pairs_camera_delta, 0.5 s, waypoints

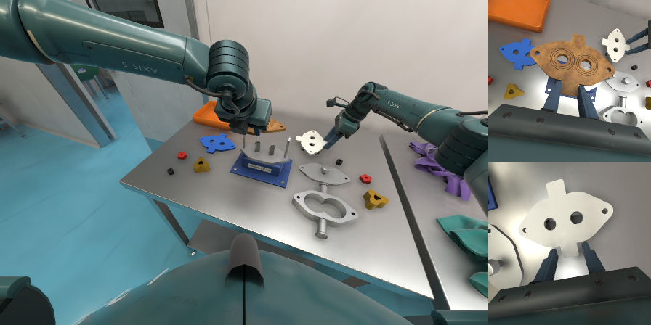R 336 -82 656, -27 61 74, 35 -66 67, 46. L 18 -88 438, 20 21 96, 93 25 -25, 29. Base. Head 0 45. Camera 435, 0 -71 -70

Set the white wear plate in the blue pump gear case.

R: position x=+0 y=+6 z=+6 rotation rx=+0.1 ry=+0.1 rz=+0.0 | L: position x=-104 y=-32 z=+35 rotation rx=+0.0 ry=-0.2 rz=-0.4 grip=-29 | base forward=+0 left=+0 turn_left=+0.0
